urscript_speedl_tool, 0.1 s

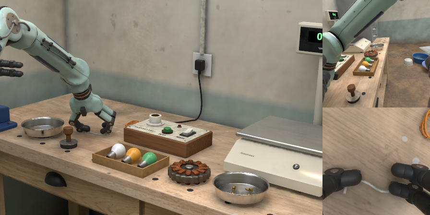R -226 614 1833, 19 87 46, 98 -12 -18, 40, tips 0 -33 159, 15 30 160, -15 30 160. L -510 376 1655, 90 7 -43, -43 3 -90, 152, tips 0 92 177, 15 -91 178, -15 -91 178. Camera 624, 0 28 96, 100 -1 0

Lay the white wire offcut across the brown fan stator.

speedl(in_tool([-0.087, 0.036, -0.037, -0.18, -0.31, 0.45]), a=5) # right
rq_move(187) # right
set_thumb([0.000, 0.000, 0.000]) # right
set_index([0.000, 0.000, 0.000]) # right
set_middle([0.000, 0.000, 0.000]) # right
speedl(in_tool([0.000, 0.000, 0.000, 0.00, 0.00, 0.00]), a=5) # left
rq_move(0) # left
set_thumb([0.000, 0.000, 0.000]) # left
set_index([0.000, 0.000, 0.000]) # left
set_middle([0.000, 0.000, 0.000]) # left
